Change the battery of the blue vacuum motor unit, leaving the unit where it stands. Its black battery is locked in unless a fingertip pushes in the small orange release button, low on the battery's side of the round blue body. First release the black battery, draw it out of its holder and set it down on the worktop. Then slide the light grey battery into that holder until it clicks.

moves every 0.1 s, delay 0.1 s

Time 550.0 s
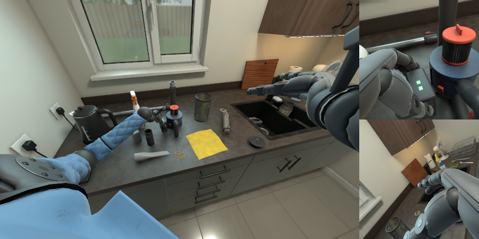C539 R555530322464536586591494541096t517487622i529606623m506607625r482607621e618532242 L473626403544588516534500406059t515487625i527411625m506411625r484413621e411597312

L514507472500517499500
L512509476500516500500
L507510485500510500500
L503509493500504500500
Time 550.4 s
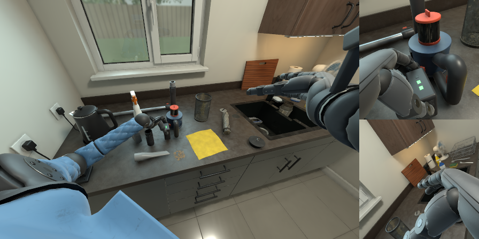C539 R555530322464536586591494541096t517487622i529606623m506607625r482607621e618532242 L479631392547588506511500401059t517487625i527411625m506411625r484413621e405596307

L501505497
hold
hold
L500500498t503476496i498518499m500506499
Lt500501500i500501500m500501500
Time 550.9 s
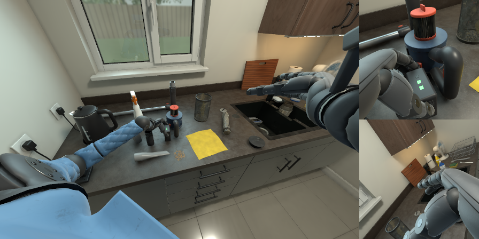C539 R555530322464536586591494541096t517487622i529606623m506607625r482607621e618532242 L479633391547588505510500400059t517487625i527411625m506411625r484413621e404596307

Li500499500m500499500r500499500
Lt500501500i500499500m500498500r500498500
Lt500501500i500498500m500498500r500497500
Lt500502499i500498500m500497500r500496500
Lt500509499i501491500m500492500r499492500
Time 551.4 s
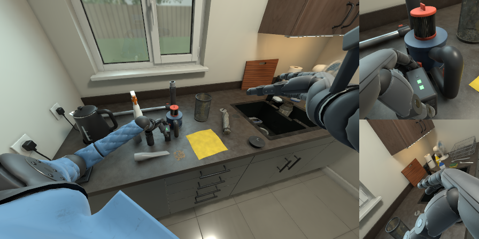C539 R555530322464536586591494541096t517487622i529606624m506607625r482607621e618532242 L479633391547588505510500400065t517490625i528409625m506409625r484412621e404596307

L500498499t500516499i501489500m500488500r499489500
Lt500518498i502484495m500484498r499487500
Lt500514498i501487494m500487497r499488499
Lt500507499i501492496m500493499
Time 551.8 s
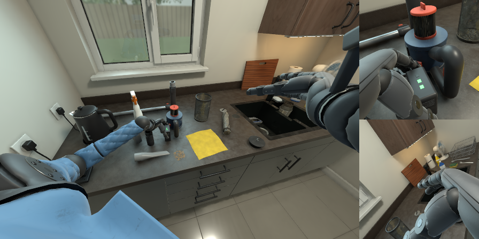C539 R555530322464536586591494541096t517487622i529606624m506607625r482607621e618532242 L479633391547588505510500400092t517505624i529396624m506396624r483400621e404596307

Li500496497m500499500r500498500
Li500499499m500503502r500501501
Li500500499m500504502r500502501
L498488499i500501500m500505501
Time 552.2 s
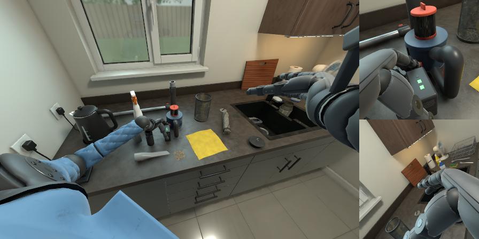C539 R555530322464536586591494541096t517487622i529606624m506607625r482607621e618532242 L479633391547588505510500400096t517512622i529393623m506390623r482393621e404596307

L494472498500499499500m500503500
L483463498501494498500i500499500
L468466498502489496500
L458473498502486495500
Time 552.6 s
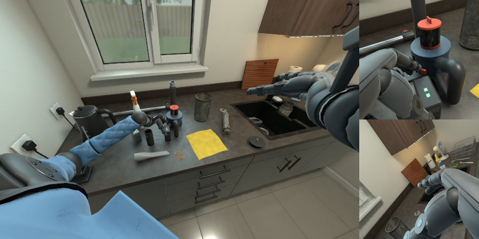C539 R555530322464536586591494541096t517487622i529606623m506607625r482607621e618532242 L475624391548587507514500401096t517512622i529397625m506395624r482394621e400593307

L454479496503484495500
L453484494503484495500
L452490492502484494500
L451495490502484494500
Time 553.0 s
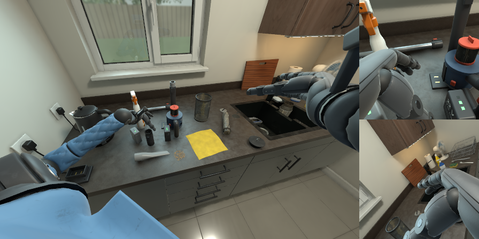C539 R555530322464536586591494541096t517487622i529606624m506607625r482607621e618532242 L456614391552583522536502407096t517512622i529395624m506395624r482394621e390590297

L452501487503484495500
L455508483503483495500e498515461
L459515480502483495500
L470514483502487496500
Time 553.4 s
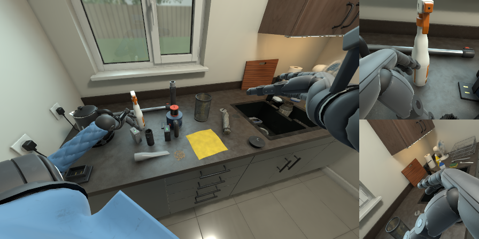C539 R555530322464536586591494541096t517487622i529606624m506607625r482607621e618532242 L435615387551577538558501419096t517512622i529395624m506395624r482394621e386594281

L486507491
hold
hold
hold
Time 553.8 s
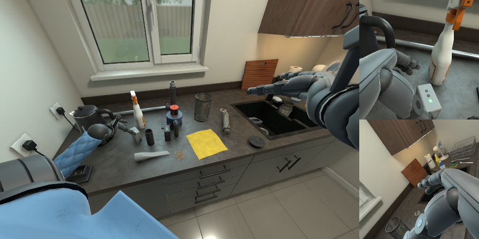C539 R555530323464536586591494541096t517487622i529606624m506607625r482607621e618532243 L426619383549574545567500426096t517512622i529395624m506395624r482394621e387598272

hold
hold
L502498498
hold
hold
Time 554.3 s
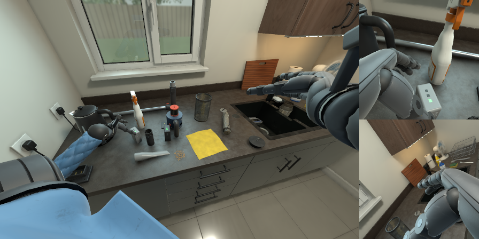C539 R555530322464536586591494541096t517487622i529606624m506607625r482607621e618532243 L427619383549575545567500426096t517512622i529395624m506395624r482394621e387598272

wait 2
Lr501509501
Li500499500m500499500r503538495
Lt500501500r505557474
Lm500498501r504552452
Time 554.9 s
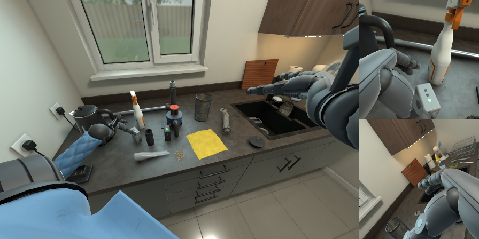C539 R555530322464536586591494541096t517487622i529606624m506607625r482607621e618532243 L427619383549575545567500426096t517512622i529395624m506394624r485421620e387598272

Lr502527456
hold
Lr500501491
Lm500500499r500500495
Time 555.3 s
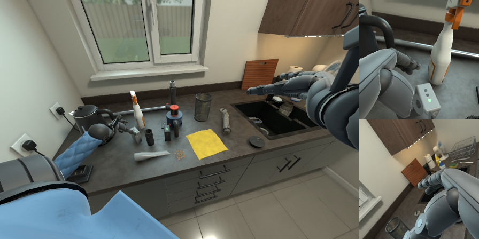C539 R555530322464536586591494541096t517487622i529606624m506607625r482607621e618532243 L427619383549575545567500426096t517513622i529396624m506392625r487460572e387598272

L503506503t500496501i500505500m500505499r500499496
L507520510i500505501
L508529513500501499500i500505500m500505500
L507529509t500496501i500501500m500501500
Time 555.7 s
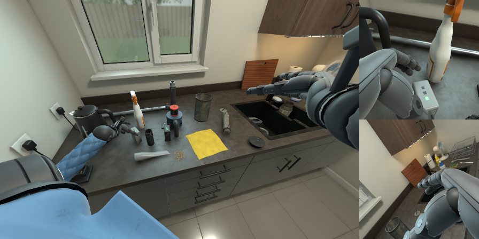C539 R555530322464536586591494541096t517487622i529606623m506607625r482607621e618532243 L429625386550575544567500425094t517509623i528400625m506397624r487460567e390600274

L504521504t500489502i500504501m500504501r500500499e508506502
L502508500t500497500i500500501m500503500
L500500498t500494501i500503500m500504500
Lt500503499i500499499m500501500
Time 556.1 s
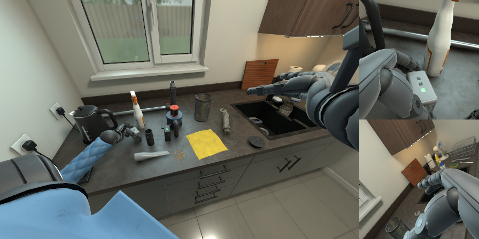C539 R555530322464536586591494541096t517487622i529606624m506607625r482607621e618532243 L430633388551574544566499425084t517502624i528402626m506401625r487460566e393603275

Lr500500501
hold
Lt500502500
L500498499
L499498499
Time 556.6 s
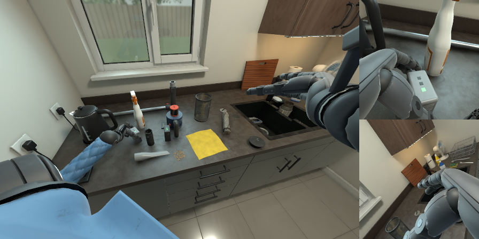C539 R555530322464536586591494541096t517487622i529606624m506607625r482607621e618533243 L430633388550574544566499425087t517505623i528402625m506401625r487460567e393603275

hold
L500498499
hold
Lt500498500i500504500m500502500
Lt500495500i499506500m500505500
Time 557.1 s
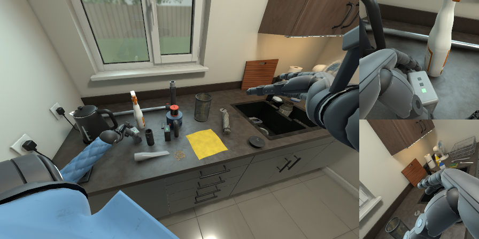C539 R555530322464536586591494541096t517487622i529606624m506607625r482607621e618533243 L430633388550574544566499425087t517505624i528402625m506401625r487460567e393603275

Li499506500
Lt500496500i499506500m500505500
Lt500496500i499506500m500505500
Lt500496500i499506500m500505500
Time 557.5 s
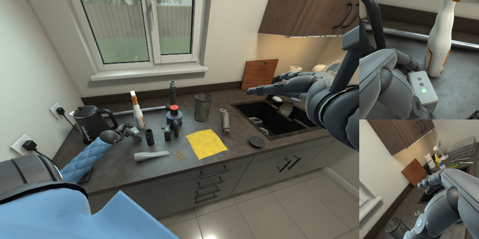C539 R555530322464536586591494541096t517487622i529606624m506607625r482607621e618532243 L430633388550574544566499425074t517500624i528410625m506407625r487460567e393603275

Lt500496500i499506500m500505500
Lt500496500i499505500m500505500
Lt500496500i500501500m500505500
Lt500496500m500505500
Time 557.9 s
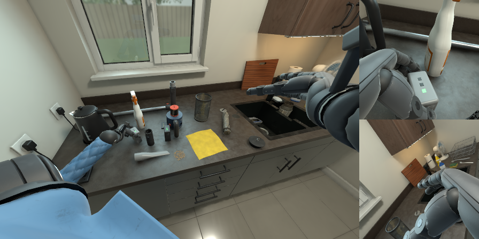C539 R555530322464536586591494541096t517487622i529606624m506607625r482607621e618532243 L430633388550574544566499425064t517495624i527415625m506413625r487460567e393603275

Lt500501500m500505500
Lt501481499i499511499m500509498r500500498
Lt503459493i498521498m500518496r500500497
Lt505443483i498528495m500526492
Lr500500497
Lt506444481i498530494m500528491r500500497
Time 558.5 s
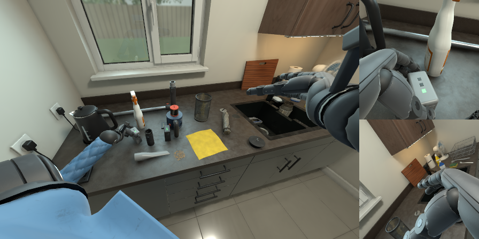C539 R555530322464536586591494541096t517487622i529606624m506607625r482607621e618532243 L430633388550574544566499425059t516492624i527417624m506416624r487459565e393603275

L501495499r500500497
L504476499r500500497
L506455500501501500500
L507444501r500500497e487483517
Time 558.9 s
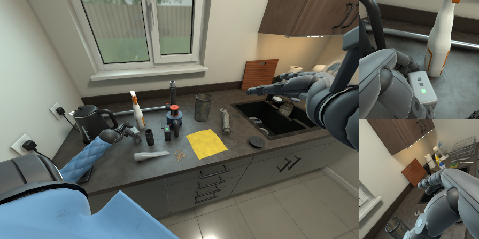C539 R555530322464537586591494541096t517487622i529606624m506607625r482607621e618532242 L430629388550574544566499425059t515492624i527417625m506416624r487459561e392602276

L509444501e488482522
L515447504500501501500e493484527
L522452507500502500500t508445481r500499499e499485533
L532461511e506486539
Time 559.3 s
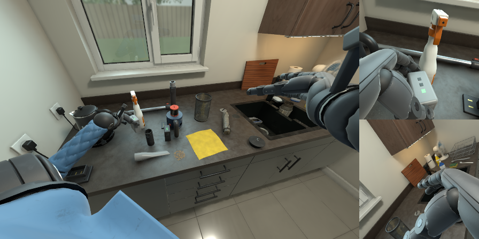C539 R555530322464536586591494541096t517487622i529606624m506607625r482607621e618532242 L435607390551574544565500424059t515492624i527417625m506416624r487459558e388595285

L539473515500502500500
L541490521501503500500r500499499
L541506524501503500500
L536519526500505500500
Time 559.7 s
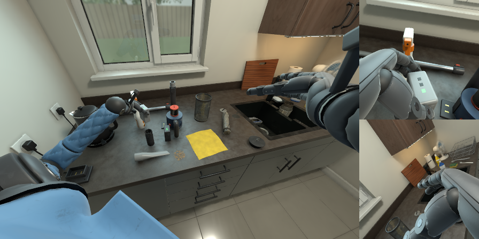C539 R555530322464536586591494541096t517487622i529606624m506607625r482607621e618533242 L451596397552574542563500422059t516492624i527417625m506416624r487458557e394591301

L530526528500507500500
L522533529501509499500
L516535529501512499500
L509532526500515500500
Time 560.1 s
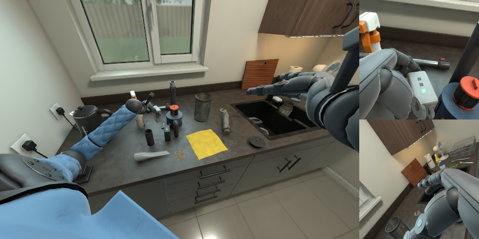C539 R555530322464536586591494541096t517487622i529606624m506607625r482607621e618532242 L464608409556574537555500416059t516492624i527417625m506416624r486458557e405594310

L504527523500517500500
L501520517501518500500
L500513512501518499500
L501509508501517499500
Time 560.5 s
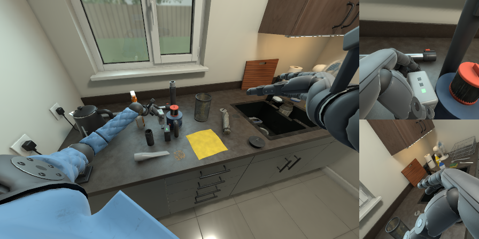C539 R555530322464537586591494541096t517487622i529606624m506607625r482607621e618532242 L468621419563575521533499405059t516492624i527417625m506416624r486458557e409591316

L502506506501516500500
L502502502501510500500t509445481r500499500e506492510
hold
L499497498
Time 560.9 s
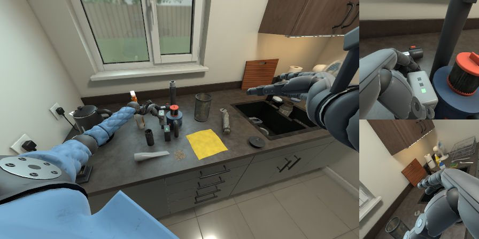C539 R555530322464536586591494541096t517487622i529606624m506607625r482607621e618532242 L469624422567574507511500401059t516492624i527417625m506416624r486457557e411586321

hold
L500498498500500500500
L504504498500502500500
L508508498500503500500
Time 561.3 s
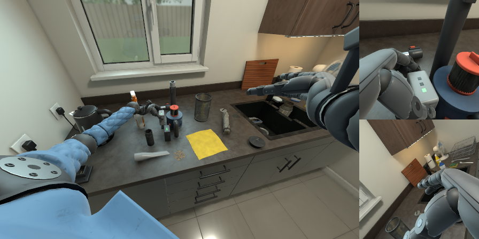C539 R555530322464536586591494541096t517487622i529606624m506607625r482607621e618532242 L468624422567574507511500401059t518492624i527416625m506416624r486457557e411586321

L506510498
L502508498
L500508498
L500508497
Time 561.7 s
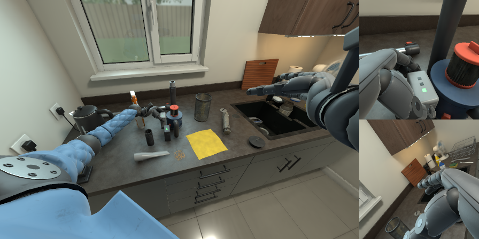C539 R555530322464536586591494541096t517487622i529606623m506607625r482607621e618532242 L470629422567574505508500400059t518492624i527416625m506416624r486457557e414587321

L499511497
L498515496
L498515496t504445481m500528492
L498514496
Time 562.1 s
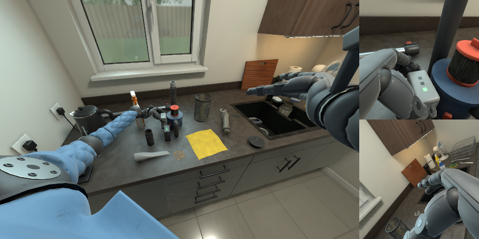C538 R555530322464536586591494541096t517487622i529606624m506607625r482607621e618533243 L471630423568573507508502400059t520492624i527416625m506417624r486457557e415588322

L497506497
L497498497
L498494497
L499491498
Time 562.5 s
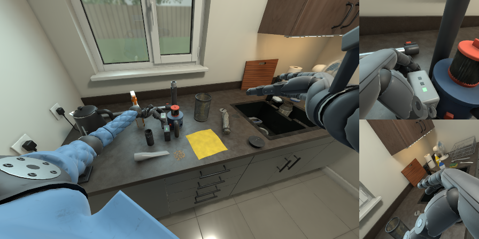C539 R555530323464536586591494541096t517487622i529606624m506607625r482607621e618533243 L471630422567574506508501400059t519492624i527416625m506416624r486457557e415588322

L500491498
hold
hold
hold
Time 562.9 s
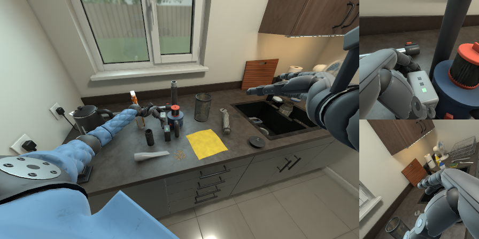C539 R555530322464536586591494541096t517487622i529606624m506607625r482607621e618532242 L470628422567574505508500400059t517492624i527416625m506416625r486457557e414587321

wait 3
Lt507445481m500529491
hold
L501497498
hold
hold
L503496498500503500500t508445481
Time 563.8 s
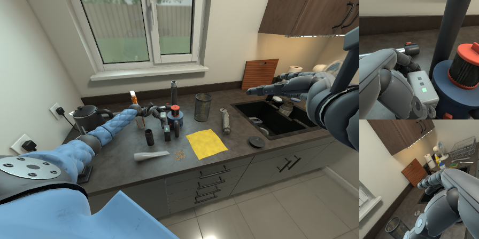C539 R555530322464536586591494541096t517487622i529606624m506607625r482607621e618532242 L471628422567574505508500400059t518492624i527416625m506416624r486457557e414587321

L506495498500504500500
L505499499500503500500
L501504498
L499506498
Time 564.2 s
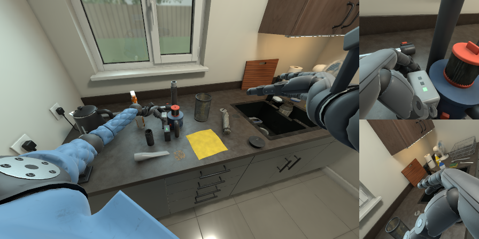C539 R555530322464536586591494541096t517487622i529606624m506607625r482607621e618532242 L472629422567574502504499400059t521492624i527416625m506417625r486457557e416587323

L498507498
L499506497
hold
hold
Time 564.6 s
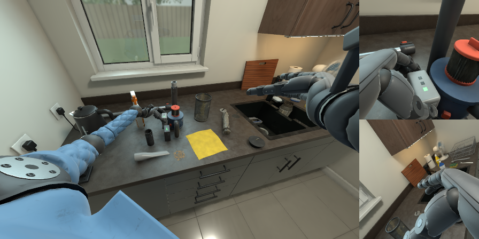C539 R555530322464536586591494541096t517487622i529606624m506607625r482607621e618532243 L472630422568574503504501400059t521492624i527416625m506417624r486457557e417588323

hold
hold
hold
hold
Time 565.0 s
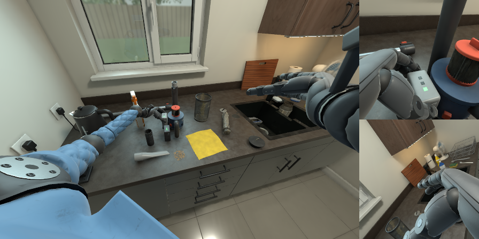C539 R555530322464536586591494541096t517487622i529606624m506607625r482607621e618532243 L472630422568574503504501400059t521492624i527416625m506417624r486457557e417588323

hold
hold
hold
hold
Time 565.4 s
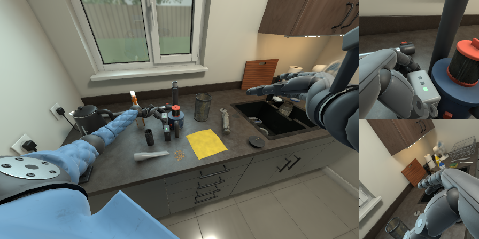C539 R555530322464536586591494541096t517487622i529606623m506607625r482607621e618533243 L472630422568574503504501400059t521492624i527416625m506417624r486457557e417588323

hold
hold
L497509496
L497513496
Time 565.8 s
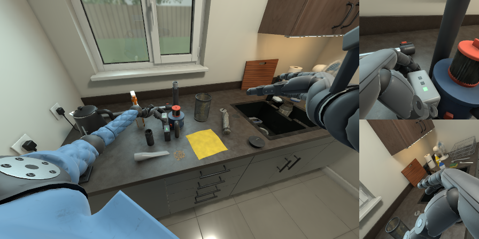C539 R555530322464536586591494541096t517487622i529606624m506607625r482607621e618532243 L472630422568574503504501400059t522492624i527416625m506417624r486457557e417588323

L496515496t503445481
L495517496
Lt501445481m500527492
hold
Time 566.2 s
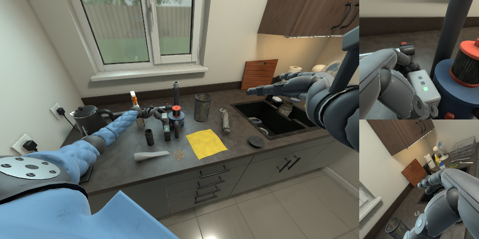C538 R555530323464536586591494541096t517487622i529606624m506607625r482607621e617533243 L472630423569573505504503400059t522492624i527416625m506417624r486457557e417589323

hold
hold
hold
hold
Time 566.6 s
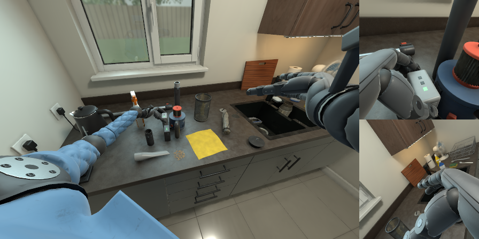C538 R555530323464536586591494541096t517487622i529606624m506607625r482607621e617533243 L472630423569573505504503400059t522492624i527416625m506417624r486457557e417589323

hold
hold
hold
hold
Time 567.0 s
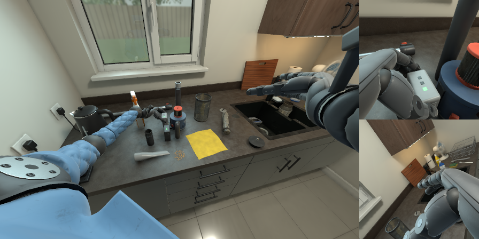C538 R555530323464536586591494541096t517487622i529606624m506607625r482607621e617533243 L472630423569572505504503400059t522492624i527416625m506417624r486457557e417589323

hold
hold
hold
hold
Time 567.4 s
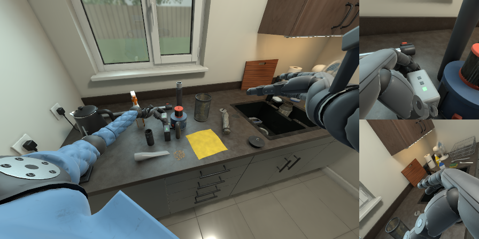C538 R555530323464536586591494541096t517487622i529606624m506607625r482607621e618533243 L472630423569572504504502400059t522492624i527416625m506417624r486457557e417589323

hold
hold
hold
hold
